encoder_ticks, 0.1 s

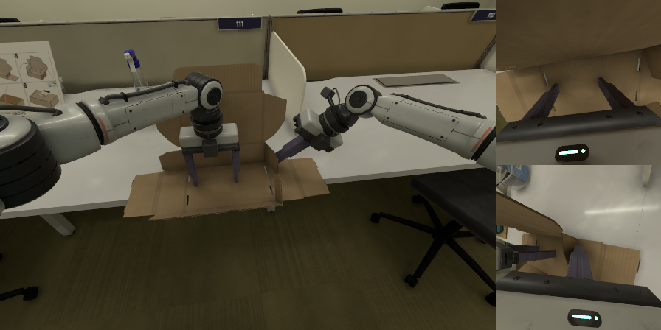R joints 76 44 -83 75 109 -55 25, 608 -158 792, 25 59 -77, 1 -80 -61, 0. L joints 87 2 -97 50 92 -83 49, 572 24 765, 1 0 -100, 1 -100 0, 99. Torso joints 252. Base. Camera 149 -11 1225, 71 -9 -70, -13 -99 0
2907,2552,1108,2900,3286,1427,2327,0,3039,2072,947,2622,3095,1108,2602,99,252,0,0,2048

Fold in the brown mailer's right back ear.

2919,2533,1082,2956,3219,1464,2423,0,3025,2069,940,2613,3090,1118,2595,100,252,0,0,2048
